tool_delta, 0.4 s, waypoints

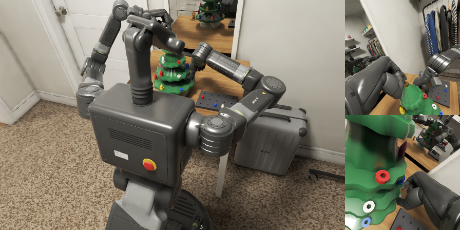R 57 694 984, -17 98 6, 13 -4 99, 15, tips 15 26 124, 15 67 125, 6 44 74, -10 40 66, -22 39 60. L -40 464 991, 56 81 -15, -79 47 -40, 0, tips 21 -44 80, 17 -46 124, 6 -44 74, -10 -40 66, -22 -39 60. Base. Camera 1596, -5 70 71, 100 7 0

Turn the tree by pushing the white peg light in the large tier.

R505527502506501468497t500502500i500500500m500500500r500500499l501500499 L500501500t499500500i500499501m500500500r500500500l500500500 B500500500
